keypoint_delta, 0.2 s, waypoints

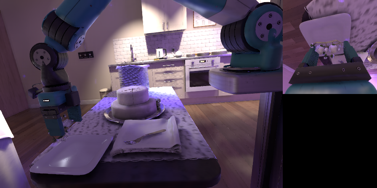R -232 170 395, 0 100 1, 16 -1 99, 73. Camera 266, -2 25 97, 100 9 0

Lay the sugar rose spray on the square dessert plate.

R498521497500500504500501495
